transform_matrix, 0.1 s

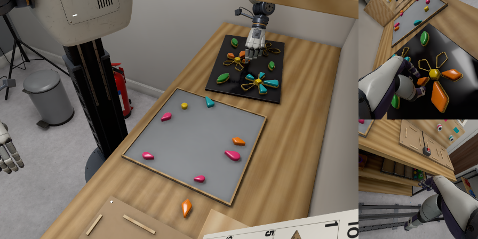R 190 -370 85, 0 0 -100, 100 0 0, 96, tips 15 -12 123, 21 106 124, 4 106 125, -13 107 122, -28 104 102. L 236 603 33, -1 -1 -100, -56 83 0, 14, tips 15 -26 124, 15 -68 125, 7 -44 68, -10 -41 62, -21 -39 55. Base. Camera 876 -247 724, -56 40 -73, 60 80 -2
right matrix: 0.000 1.000 0.000 0.190 1.000 0.000 0.000 -0.370 0.000 0.000 -1.000 0.085; gripper: 0.096; thumb: 0.015 -0.012 0.123; index: 0.021 0.106 0.124; middle: 0.004 0.106 0.125; ring: -0.013 0.107 0.122; little: -0.028 0.104 0.102
left matrix: -0.828 -0.561 -0.008 0.236 -0.561 0.828 -0.011 0.603 0.013 -0.005 -1.000 0.033; gripper: 0.014; thumb: 0.015 -0.026 0.124; index: 0.015 -0.068 0.125; middle: 0.007 -0.044 0.068; ring: -0.010 -0.041 0.062; little: -0.021 -0.039 0.055
base: 0.000 0.000 0.000

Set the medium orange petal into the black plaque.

left matrix: -0.833 -0.553 -0.008 0.239 -0.553 0.833 -0.011 0.598 0.013 -0.005 -1.000 0.048; gripper: 0.015; index: 0.015 -0.067 0.125; middle: 0.006 -0.045 0.071; ring: -0.010 -0.041 0.064; little: -0.021 -0.040 0.058
